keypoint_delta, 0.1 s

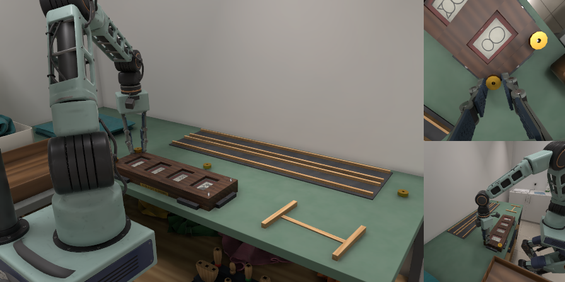R -261 451 1189, 0 100 1, -93 0 -38, 29. Base. Camera 512, -1 35 94, 100 3 0

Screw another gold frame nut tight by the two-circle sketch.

R501500499499501516500501485
